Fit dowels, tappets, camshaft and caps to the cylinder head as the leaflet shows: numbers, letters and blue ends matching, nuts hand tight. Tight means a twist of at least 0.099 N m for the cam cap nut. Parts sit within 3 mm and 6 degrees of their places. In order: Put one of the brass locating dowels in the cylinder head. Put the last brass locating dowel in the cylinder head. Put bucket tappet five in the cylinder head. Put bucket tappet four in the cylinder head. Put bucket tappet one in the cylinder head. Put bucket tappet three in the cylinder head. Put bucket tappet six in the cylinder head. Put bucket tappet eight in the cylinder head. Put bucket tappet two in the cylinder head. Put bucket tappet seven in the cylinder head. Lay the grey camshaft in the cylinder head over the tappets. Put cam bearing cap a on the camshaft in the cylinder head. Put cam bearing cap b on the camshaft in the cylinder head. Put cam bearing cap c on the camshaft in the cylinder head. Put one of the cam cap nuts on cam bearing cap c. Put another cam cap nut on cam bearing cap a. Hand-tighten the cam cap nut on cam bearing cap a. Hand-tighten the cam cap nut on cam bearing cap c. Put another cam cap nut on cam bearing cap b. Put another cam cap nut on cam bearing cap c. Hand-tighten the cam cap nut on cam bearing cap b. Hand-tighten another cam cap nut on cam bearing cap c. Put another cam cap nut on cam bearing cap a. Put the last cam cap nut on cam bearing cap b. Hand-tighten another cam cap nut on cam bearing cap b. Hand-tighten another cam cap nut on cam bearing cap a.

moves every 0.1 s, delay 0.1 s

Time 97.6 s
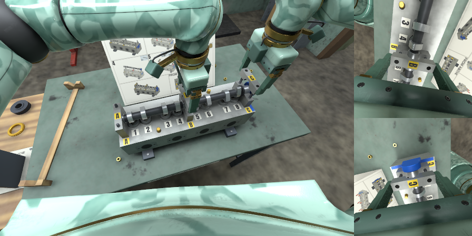C561 R557580330500600500527500404089e617529291 L507584316500600500473500596089e435530308 E497561

R500514499 L500513499
R500515499 L500507499
R500512499 L500503499
R499508499
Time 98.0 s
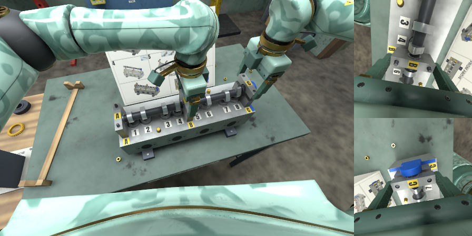C561 R557585330500600500527500404089e618532291 L507589316500600500473500596089e435534308 E497561

hold
hold
R500500499500500500513 L500501500500499500513
hold
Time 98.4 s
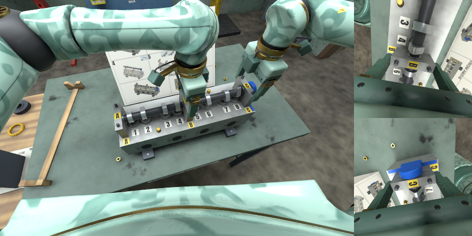C561 R557588330500600500527500404089e618533291 L507589316500600500473500596089e435534308 E497561

hold
hold
L500498499
R500494500 L500492499
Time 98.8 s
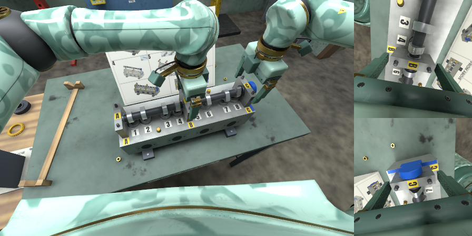C561 R557588330500600500527500404102e618533291 L507589316500600500473500596102e435534308 E497561

R499488500 L499484501500501500460
R496480504 L493476512500503500460
R491475510500499500460 L487473525500505500460
R500503499500500500460 L499499502500500500460
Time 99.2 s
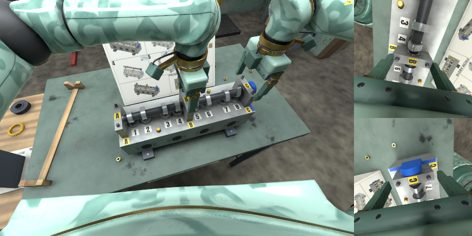C561 R556583331500600500527500404102e617531292 L507585316500600499474501597073e435531309 E497561

R505515494500501500460 L499499501500500500460
R504509496500501500465 L499499501500500500460
R502509500
hold
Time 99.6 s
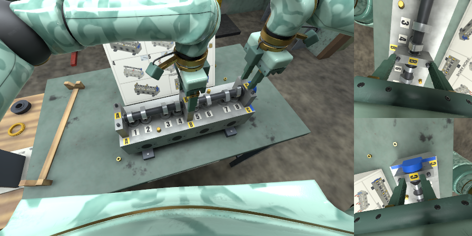C561 R556583331499600500527500404027e617531292 L507585316500600499474501597073e435531308 E497561

R500498499 L499499502500500500515
R500489500
R502478500
R512468502500500501500 L500493498
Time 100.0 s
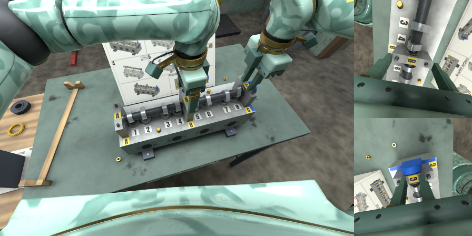C561 R556582331500600500527500404027e617531291 L507585316500600499474501597088e435531308 E497561

R525463504500502502500 L498485498
R537468505499503503500 L488479493501504497500
R545476506499503503500 L475476488502509494500
R548482507499503503500 L463482484502512491500
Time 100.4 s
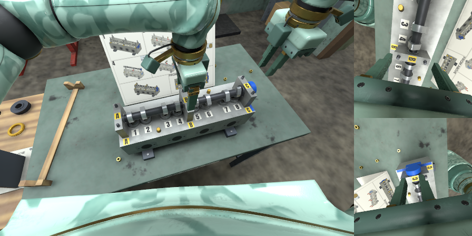C561 R566569332497600500525501403027e622525286 L505579315502600500476501597088e432528308 E497561

R550486508499504503500 L458491482502514490460
R551490508499504503500 L461503482501513490460e448527482
R552492508499504503500 L468510485500511492460
R553495508499504503500 L481510491499507496479
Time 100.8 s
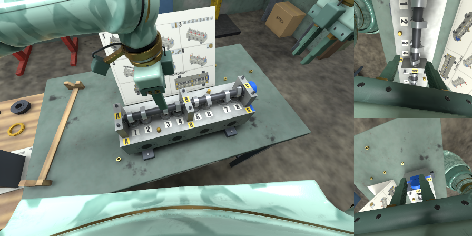C561 R587562336491600499520501402027e629524276 L489575308517599502495499600048e409533302 E497561

R554497508499504502500
R554499508499504502500 L500501499500500500500
R553502509499504503500 L500500499
R552504509500503503500
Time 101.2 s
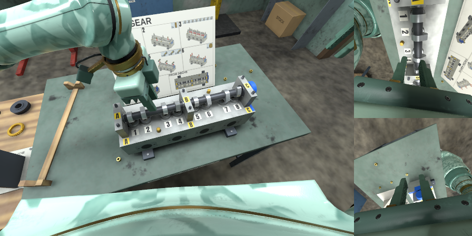C561 R610560339485599498514500401027e631524271 L484577306521598500501500600027e402538299 E497561

R551508508500503502500
R543514506500503502500
R533519505500503501500
R519514503500502500500
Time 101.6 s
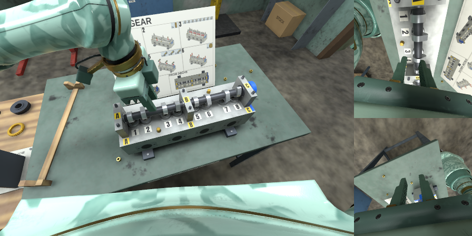C561 R630564343479598498510500400027e630524273 L484577306521598500500500600027e402538299 E497561

R507506501
hold
hold
hold
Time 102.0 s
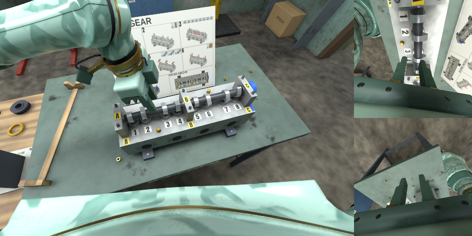C561 R635567343479598499508500400027e629525275 L484577306521598500500500600027e402538299 E497561

hold
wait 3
B500500502
B500498511
B499496524
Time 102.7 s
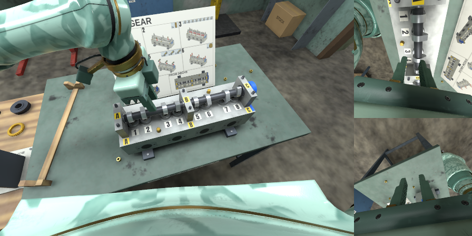C561 R635568343479598499508500400027e629525275 L484577306521598500500500600027e402538299 E497561

B498494536
B498492548
B498491558
B498489566
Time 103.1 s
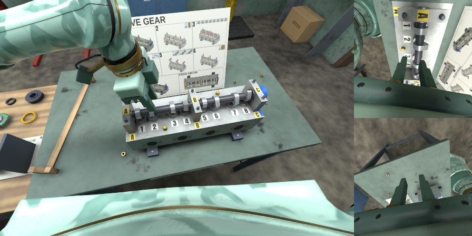C561 R635567343479598499508500400027e629525275 L484577306521598500500500600027e402538299 E497561

B498488572
B498487576
B498487576
B498488575
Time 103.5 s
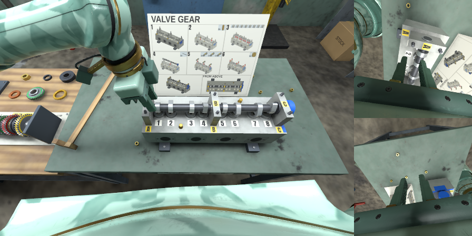C561 R635568343479598499508500400027e629525275 L484577306521598500500500600027e402538299 E497561

B498489571
B498490564
B498491555
B498492545
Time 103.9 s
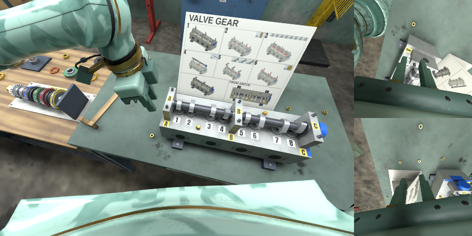C561 R635567343479598498508500400027e629525275 L484577306521598500500500600027e402538298 E497561

B499494533
B500497520
hold
hold
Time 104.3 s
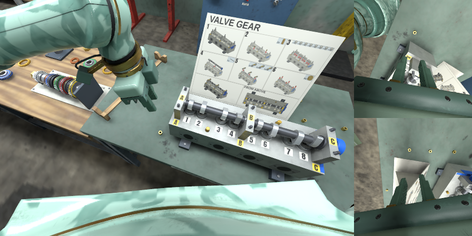C561 R635568343479598498508500400027e629525275 L484577306521598500500500600027e402538299 E497561

hold
hold
R500500500
hold
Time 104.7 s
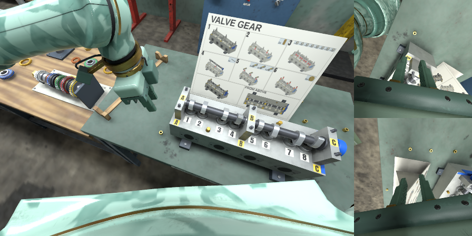C561 R635568343479598499508500400027e629525275 L484577306521598500500500600027e402538299 E497561

hold
R500518499 L500519499
R499537500 L500540499
R499547500 L501550500
R500548500 L500552500
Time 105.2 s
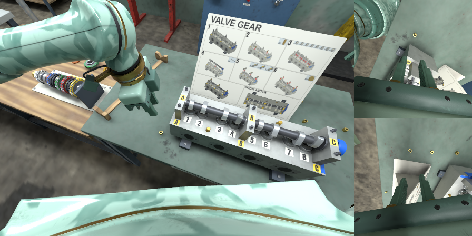C561 R635576344479598498508500400027e630528274 L484586306521598500501500600027e402544298 E497561

R500548499 L500552499e500542486
R499548500 L500552499e501541485
R499549500 L500547499e502534485
R500548500 L500539499e502527487
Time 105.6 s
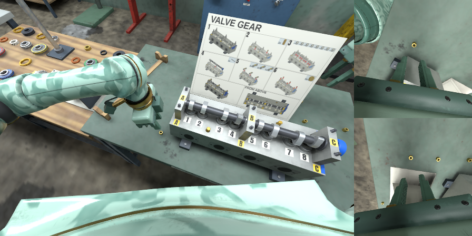C561 R635596344479598498508500400027e629536275 L485608306521598499501500600027e403561293 E497561

R500543500 L500522499
R500536500 L500508499
R500520500
R500506499
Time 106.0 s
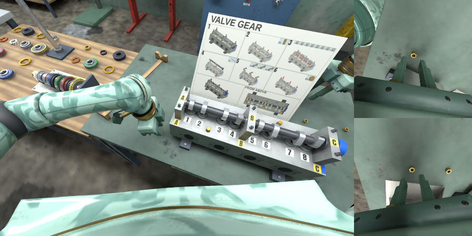C561 R635615344479598498508500400027e627543278 L485619305521598500501500600027e403568289 E497561

hold
hold
R501506500 L500507500
R502514500 L499514500
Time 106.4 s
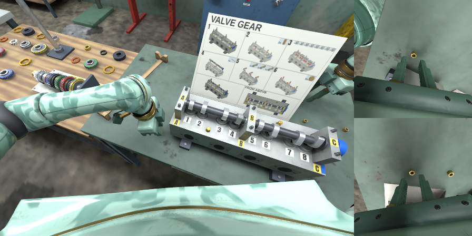C561 R635617344479598499508500400027e627544278 L485619305521598500501500600027e403568289 E497561

R501516500 L499516500
R500513500 L499513500
R500508499 L500508499
R500504499 L500504500
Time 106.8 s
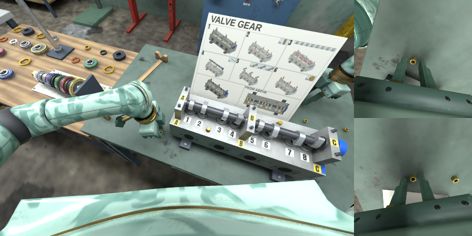C561 R635623344479598498508500400027e625547280 L485625305521598500501500600027e403572287 E497561

hold
R500500500
R500500500500499500473 L500500499500500500473
hold
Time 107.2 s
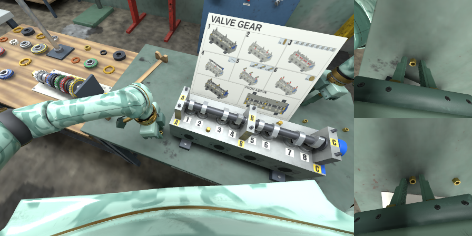C561 R635624344479598499508500400027e625547280 L485626305521598500501500600027e403572286 E497561

hold
L500499500
hold
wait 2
R500488498500501500500 L500488499
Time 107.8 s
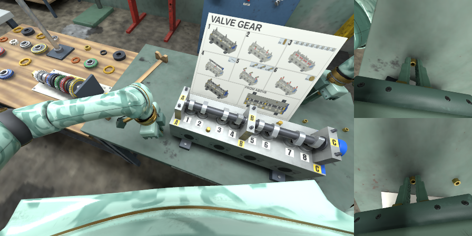C561 R635624344479598498508500400012e624548280 L485626305521598500501500600012e403572286 E497561

R502477495 L500474499
R505468483500503501500 L501461500500501500500
R507465470500504501500 L503452501
R507464461500506501500 L505448503499502500500
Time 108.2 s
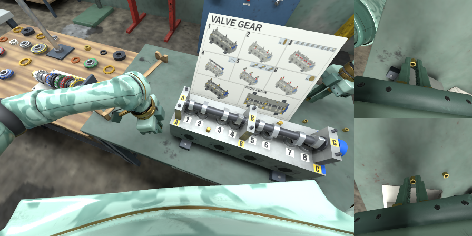C561 R637614339479598499505500400012e629543274 L485614305521598500501500600012e403566289 E497561

R505466458499507501500 L507447505499503501500
R501467457499507501500 L510448508500505501500e512465518
R498468457499507501500 L514450511500506500500
R492468458499508501500 L518454514500508500500
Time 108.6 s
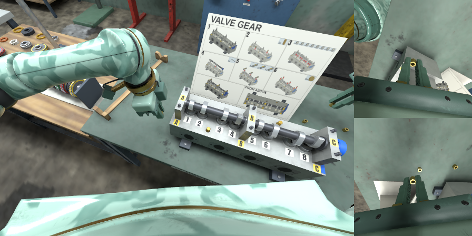C561 R638600322479598502495501400012e637535253 L488592309520598499507500600012e406551298 E497561

R486468459499508501500 L523459519500510500500
R480469462500508501500e500492455 L530470525500513500500
R474471464500509501500 L534483529500515499500
R468473468499509501500 L530500526500514499500
